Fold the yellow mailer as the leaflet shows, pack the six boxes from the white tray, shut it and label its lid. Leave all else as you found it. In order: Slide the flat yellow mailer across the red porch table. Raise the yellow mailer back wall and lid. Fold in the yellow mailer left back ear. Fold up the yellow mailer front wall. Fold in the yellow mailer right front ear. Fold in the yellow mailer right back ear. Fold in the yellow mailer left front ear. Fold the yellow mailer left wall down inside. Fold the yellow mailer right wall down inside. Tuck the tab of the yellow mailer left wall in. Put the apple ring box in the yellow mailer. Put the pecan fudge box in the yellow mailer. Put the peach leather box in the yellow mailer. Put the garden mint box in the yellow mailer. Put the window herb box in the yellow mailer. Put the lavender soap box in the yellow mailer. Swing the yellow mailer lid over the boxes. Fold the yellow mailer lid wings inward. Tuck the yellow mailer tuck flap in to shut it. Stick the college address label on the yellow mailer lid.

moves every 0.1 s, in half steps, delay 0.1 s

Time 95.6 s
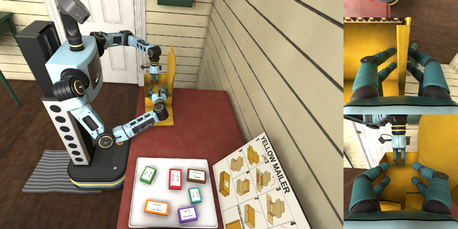C544 R491683486488509599599500512046t518469631i519531631m481532631r481468631e430695400 L483701536500600500489500599019t519518631i519483631m481483631r481517631e429650590

hold
hold
Rr500498500
Lt500497500i500502500m500502500r500498500
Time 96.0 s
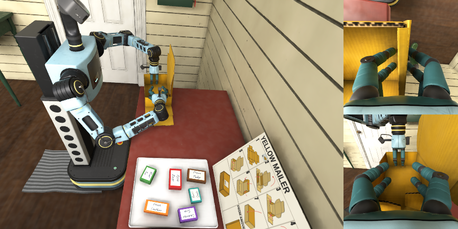C544 R491683486488509599599500512046t518469631i519531631m481530631r481470631e430694400 L483701536500600500489500599019t519518631i519483631m481483631r481517631e429650590

Lt500496499i500505499m500505499r500495499
R499514499506502500500r500497500 L501502499t500498500i500501500m500501500r500499500
Rm500504500 L501504499501500501500t500496500i500504500m500504500r500496500
L501506499503500500500t500497499i500505499m500505499r500496499
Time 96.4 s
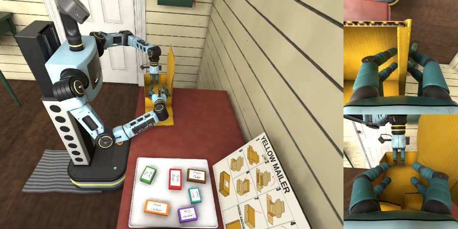C544 R491683486488509599599500512046t518469631i519531631m481530631r481470631e430694400 L483701536500600500489500599013t519515631i519485631m481486631r481515631e429650590

R498498496504500498500 L500508497503500500500t500490496i500514494m500514494r500486494
R498476493503500497500t500498500i500503500m500507500r500494500 L500508497503500500500t500484492i500524487m500524487r500476487
R496460475495496476500t500497500m500508500r500493500 Lt500481490i500527484m500527484r500471483
R492450451483494451500i500503500m500505500 Li500525485
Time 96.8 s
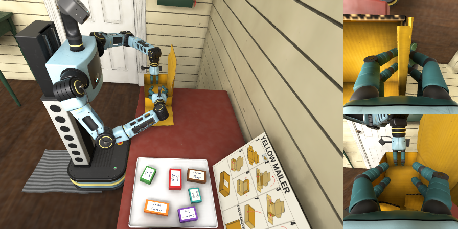C544 R491681485488510599599499512048t518468631i519532631m481534631r481467631e430694399 L483703536500600502489498599004t519511629i519491629m481491629r481511629e430651589

R488456431473490430500t500496500i500504500 Lr500473484
R488462423467488422500i500504500
R491470422465484417500t500495500i500505500m500502500r500498500
R495474427465478417500t500497500i500503500m500501500
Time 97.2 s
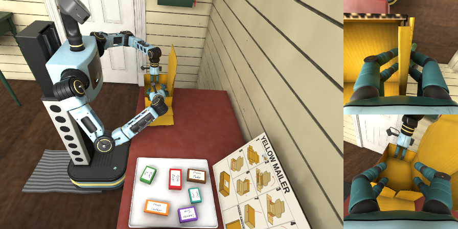C544 R490674474491530595591463520056t518464631i519536631m481537631r481463631e433690390 L483703536500600502489498599003t519510629i519491629m481491629r481510629e430651589

R505482433468472420500t500496500i500504500m500503500r500496500
R513490440468464423500t500498500r500498500
R521500448470456427500t500497500i500504500m500504500r500496500
R529510458470448430500r500498500
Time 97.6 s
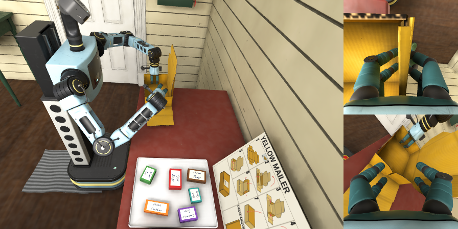C544 R491672462496552586559432544064t518460631i519540631m481540631r481460631e436683382 L483703536500600502489498599003t519510629i519491629m481491629r481510629e430651589

R536516465471444434500t500497500i500504500m500503500r500497500
R542518471471442437500i500502500
R552516477476450447500t500498500i500502500m500502500r500498500
R562512487482462461500r500498500
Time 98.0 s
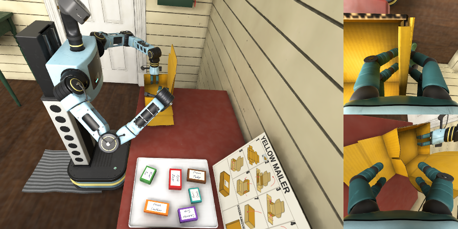C544 R497675456493568573511428568070t518457631i519543631m481543631r481458631e443676381 L483703536500600502489498599003t519510629i519491629m481491629r481510629e430651589

R571508495488478478500
R572504502494490489500
R574502506
R571502509
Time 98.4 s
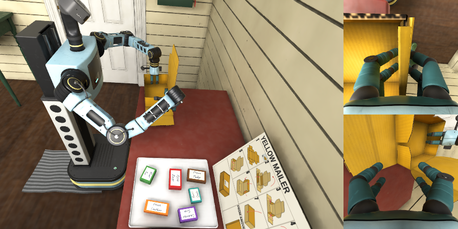C544 R510677455492573568492432573071t518456631i519543631m481543631r481456631e451670386 L483703536500600502488498599003t519510629i519491629m481491629r481510629e430651589

R553502508m500501500
R530500506
hold
R500498500t500499500i500501500m500501500
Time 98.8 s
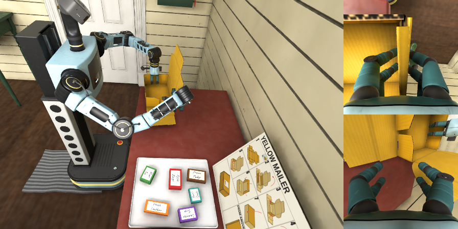C544 R518677456492573567491432573071t518456631i519543631m481544631r481456631e457665392 L483703536500600502488498599003t519510629i519491629m481492629r481511629e430651589

R479500494
R450502486t500499500i500502500m500502500r500498500
R427504478t500499500
R414506471500502500500t500498500i500503500m500502500r500497500
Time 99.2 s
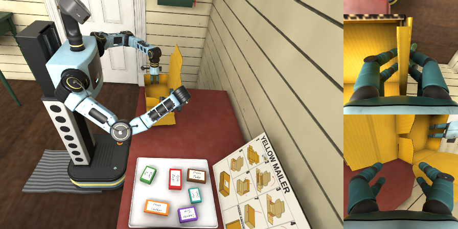C544 R514677455493574567492432573073t518455631i519545631m481545631r481455631e455667390 L483703536500600502488498599003t519510629i519491629m481492629r481511629e430651589

R412518456501506501500t500497500m500502500
R412530436504512501500r500498500
R414542419507516501500t500497500i500503500m500503500r500497500
R417548410509520503500
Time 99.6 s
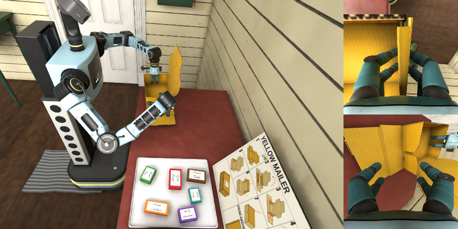C544 R499681447497573569495431573078t518453631i519547631m481547631r481453631e443674378 L483703536500600502488498599003t519510629i519491629m481492629r481511629e430651589

R418550409509520503500t500496500i500504500m500504500r500496500
R418550409509520503500
R437538430504514501500
R464522460501508501500
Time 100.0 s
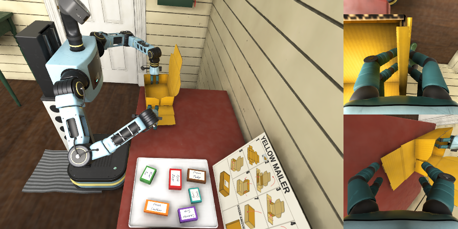C544 R485689431506569572505428569085t518449631i519550631m481551631r481450631e419677363 L483703536500600502488498599003t519510629i519491629m481492629r481511629e430651589

Ri500501500r500499500
hold
hold
R497500500
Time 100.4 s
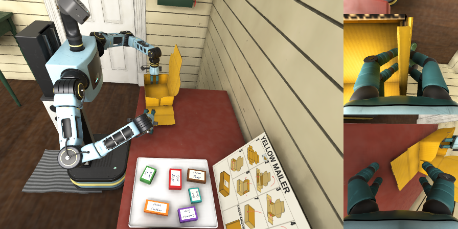C544 R483691428508569572506427568086t518448631i519551631m481551631r481449631e411676360 L483703536500600502488498599003t519510629i519491629m481492629r481511629e430651589

hold
B500500498
B498502490
B496506477
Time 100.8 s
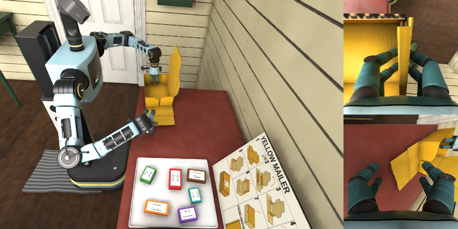C544 R482691427508569572507427569086t518448631i519551631m481551631r481449631e411676360 L484703535500600502489498599003t519510629i519491629m481491629r481511629e430651589

L497502500 B494510463
Lt499484492r500472483 B492513450
B491515440
Lt500482491i500525485r500472484 B490517433
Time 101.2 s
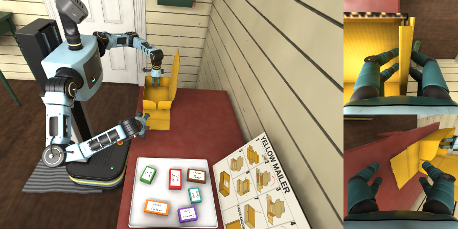C544 R473691420517569571515428567086t518448631i519551631m481551631r481449631e396676361 L488702527500600502501498600003t519511629i519492629m481492629r481511629e439651587

B489518428
B489518427
B490518430
B491516436
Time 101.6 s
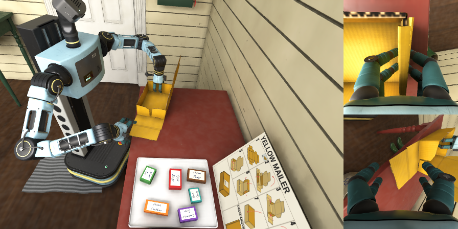C544 R455691409531569565529427562086t518448631i519551631m481551631r481449631e368676368 L492702510501600502523498597003t519511629i519492629m481492629r481511629e458651580

B491514444
B493511454
B495508467
B497505482
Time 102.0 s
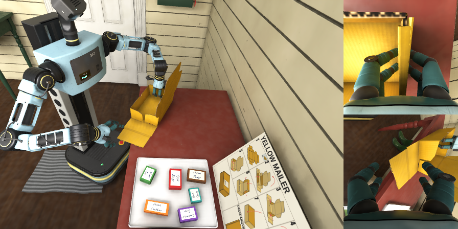C544 R440691404541569559539427557086t518448631i519551631m481551631r481449631e347676378 L493702498501600502538498592003t519511629i519492629m481492629r481511629e472651571

hold
hold
hold
hold
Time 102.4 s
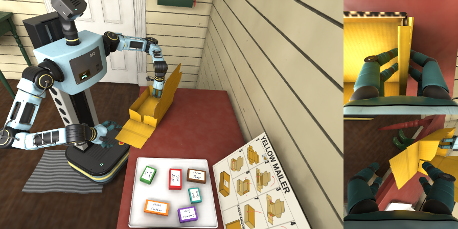C544 R439691403543569559540427556086t518448631i519551631m481551631r481449631e343676380 L494702496501600502540498592003t519511629i519492629m481492629r481511629e474651569

hold
R496510496501500499500i500501500m500501500r500499500 L499498501500500500500
R494522489t500499500 L499496501t500484493i500522487m500522487r500475486
R491530486503502497500 Lt500487494i500518490m500518490r500480489
R490530485503502497500i500501500m500501500r500499500 L500494500t500491497i500512494m500512494r500486494
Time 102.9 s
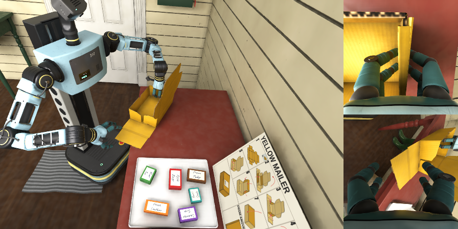C544 R438693402543568559540427556087t518448631i519552631m481552631r481448631e342676381 L494702496501600502540498592003t519511629i519491629m481492629r481511629e474651569

R490532485503502497500 L500494500t500497499i500504498m500504498r500495498
R491532483504502498500t500499500i500501500m500501500r500499500 L500494500t500501500i500499500m500499500r500501500
R491532483504502498500i500501500m500501500 L499494499t500503500i500498500m500498500r500503500
R491532483503502497500t500499500i500501500m500501500r500499500 L499494499500498500500t500500499i500501500m500501500r500500499
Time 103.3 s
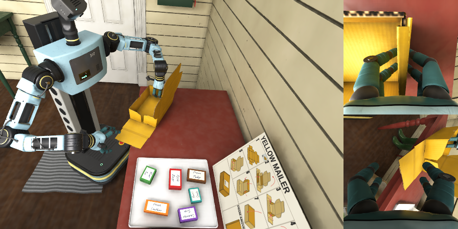C544 R437698400545566560539425553088t518448631i519552631m481552631r481448631e339677383 L494702496501600502540498592006t519512630i519490629m481490629r481512630e474651569

R490532485503502497500i500501500m500501500 L497496497t500501500i500499500m500499500r500501500
R490534485503502497500t500499500i500501500m500501500r500499500 L497496497t500505500i500494500m500494500r500505500
R491534486i500501500m500501500r500499500 L496498496501500499500t500510501i500488501m500488501r500510501
R491534486501502499500t500499500i500501500m500502500r500498500 L497498494i500491501m500490501r500508501
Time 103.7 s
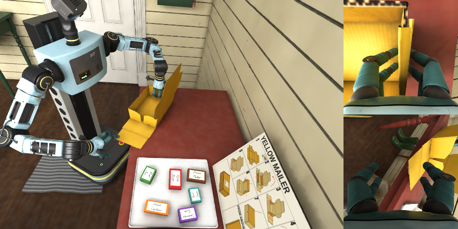C544 R436704397546564561538423551090t518447631i519553631m481553631r481447631e338679385 L494701496501600502539498592011t519515630i519487629m481487630r481515630e475651569

R493534487501502499500i500501500m500501500 L496500493503500500500t500507501i500491501m500491501r500508501
R494534489501502499500t500499500i500502500m500502500 L496500493503500500500t500506501i500492501m500493501r500507501
R497534492501502499500t500499500m500501500 L494500492t500505500m500494500
R497536494501502499500t500498500m500502500r500499500 L496500493501500499500t500505500i500494500m500494500r500506500
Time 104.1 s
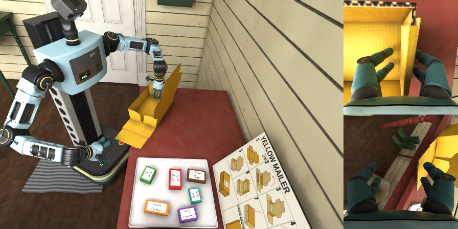C544 R435710394548563562538422550092t518446631i519554631m481554631r481445631e337680387 L493701494501600503539497592032t519525631i519476631m481476631r481524631e475651567

R499536499i500501500m500501500 L496500493501500499500t500504500i500495500m500495500
R500536500i500501500m500501500r500498500 L496500493504500498500t500505500i500494500m500494500r500506500
R503536503i500501500 L496500493
R504534504t500499500i500502500m500502500r500498500 L496500493t500505500i500494500m500494500r500506500
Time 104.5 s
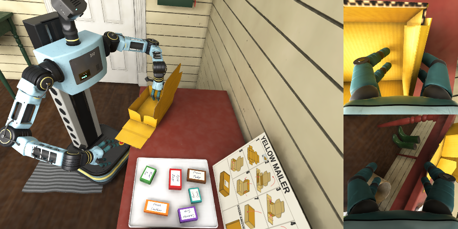C544 R435717393548562562538421549095t518444631i519556631m481556631r481444631e337682388 L493701493502600505539495592045t519531631i519470631m481470631r481530631e476652565

R503534506 L496500493501500499500r500504500
R503532506m500501500 L494500494501500499500
R503522503 L496504496
L497510497
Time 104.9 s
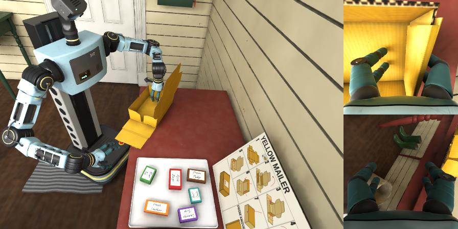C544 R435723394548562562538421549098t518443631i519557631m481558631r481443631e338684390 L492701492503600506539493592054t519535631i519465631m481465631r481535631e477652563

R499502501 L497516500
R500500506 L499516501
R508498524 L499514501
R518494542
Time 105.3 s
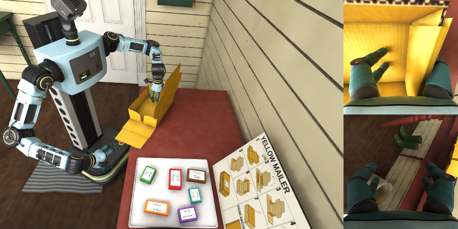C544 R436724394548562562538421549098t518443631i519558631m481558631r481442631e339684390 L492702491503600506539494592054t519535631i519465630m481465631r481536631e477653563

R523480552 Lt499501500
R523462549500498500500i500499500r500501500 Li500498501m500498501
R517438535500496500500t500504500i500493501m500494501r500507501
R510420521499492501500t500508501i500488502m500488502r500513502
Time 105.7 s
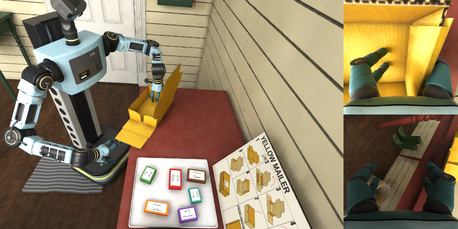C544 R439722402548562562538422549098t518443631i519557631m481558631r481443631e340685391 L492702491502600505539495592055t518536631i519465630m481465630r481536631e477653563

R510410515497490503500t500513502i500481502m500480502r500520502 Li500498502m500497501r500501500
R512410517496488504500t500509501i500488501m500486501r500513501 Li500497502
R516412524494486503500t500496499i500508498m500506498r500493498 Lt501499500
R522414529494486503500t500494498i500513497m500510498r500489498 Lm500496501
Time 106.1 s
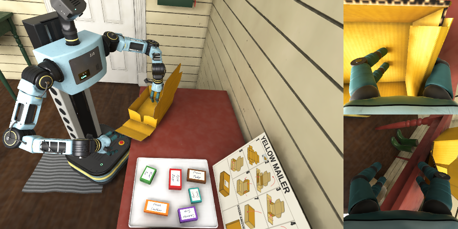C544 R441707405544564563536423553070t518454633i519541633m481542633r481459633e343683386 L492702491502600505539495592055t518536631i519465631m481465631r481536631e477653563

R526416536493484504500i500515496
R532422542493484504500i500506498m500502499r500498499 Li500496501m500496501
R537428549493484504500t500504500i500494500m500494500r500507500
R544436553494486503500t500509501i500485501m500486500r500515500
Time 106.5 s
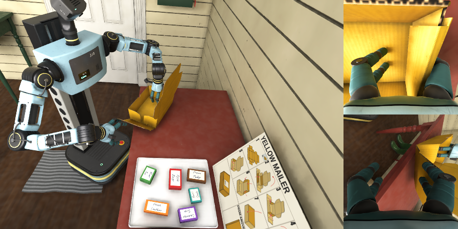C544 R445693411537568564533427559087t518448631i519552631m481551631r481449631e353680382 L492702491502600505539495592054t519536631i519465631m481465631r481536631e477653563

R548440557494486503500t500516501i500476500m500476499r500524499 Lm500495501r500499500
R547448555494488503500t500499500i500504500m500503500r500497500 Li500495501
R534464540496492502500t500495499i500513499
Ri500519499m500515499 Lt499500500
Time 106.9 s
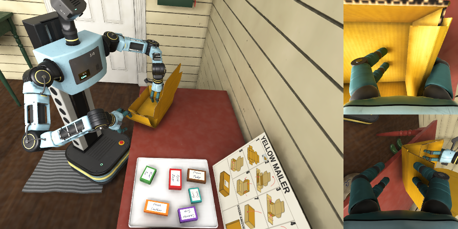C544 R453682420529571564530430565058t518460632i519533632m481534632r481466631e369678380 L492702491502600505539495592055t519536631i519465631m481465631r481536631e477653563

Ri500514498m500510498r500493499 Lm500495501
R500498500500500500500t500499500i500510498m500504499 Li500495501
Rm500501500 Lm500494501
Ri500505499m500499500
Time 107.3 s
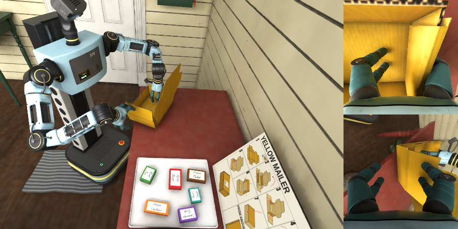C544 R455680423528572564529431566082t518452631i519551630m481549631r481452631e373678381 L492702491502600504539495592055t518536631i519465631m481465631r481536631e477653563

Ri500503500 Lt501500500
Ri500501500m500499500
Ri500500501
R500500497i500499501 Li500494501
Ri500498501
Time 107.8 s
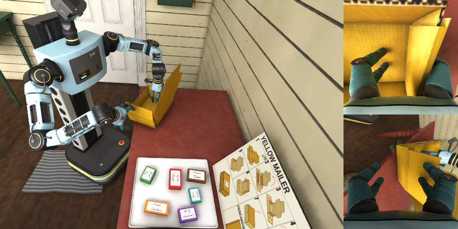C544 R455680422528572564529431566085t518452631i519553630m481549631r481452631e373678381 L492702491502600504539495592055t519536631i519465631m481465631r481536631e477653563

Ri500497500 Lm500494500
Ri500497500
Ri500497500
Lm500494500
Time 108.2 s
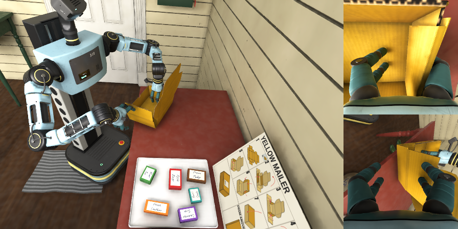C544 R455680422528572564529431566081t518452631i519549631m481548631r481452631e373678381 L492702491502600504539495592055t519536631i519464631m481464631r481536631e477653563

R510500512t500501500i500498500m500499500r500501500
R528500529497498500500
R542502546496498502500t500503500i500496500m500495500r500505500
R551502554494498503500t500507501i500490501m500489501r500510501
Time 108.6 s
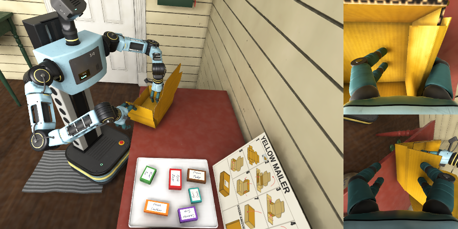C544 R457680425527572563529431567078t518453631i519547631m481547631r481452631e375678381 L492702491502600505539495592055t519536631i519465631m481462631r481536631e477653563

R550504558t500513500i500481500m500481500r500519500 Lm500497501
R545508560t500519498i500472496m500472496r500528496
R540512560497500500500t500500499i500503500m500503500r500498500 Li500493501m500498501
R535518556494502500500t500493500i500513500m500513500
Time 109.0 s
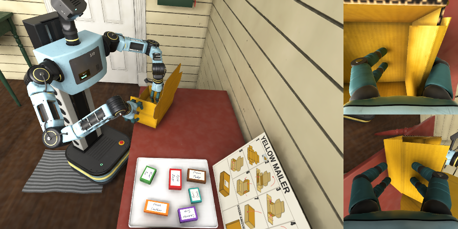C544 R466681435526574562529433568041t518468630i519525630m481525630r481474630e386677385 L492702491502600504539495592055t519536631i519465631m481462631r481536631e477653563

R531528549485502505500i500522501m500522501r500484501
R522538540468500514500i500517500m500518500r500492500 Lm500498501
R515542528457500517500t500501500i500508500m500509500r500499500 Lm500499501
R507538515455500518500
